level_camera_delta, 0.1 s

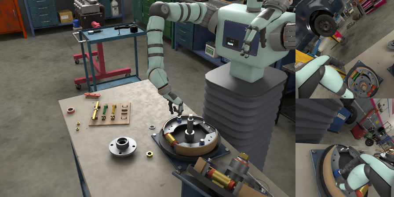R 107 704 1037, -1 100 3, 82 3 -58, 12, tips 13 22 104, 13 57 105, 5 37 62. L 302 287 747, 0 100 0, 78 0 63, 81, tips 13 10 103, 18 -89 104, 3 -90 105. Base. Camera 814, -2 51 86, 100 3 0

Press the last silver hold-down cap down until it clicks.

R501500500500500500499t500500500i500500500m500500501 L501500500500500500500 B500500500
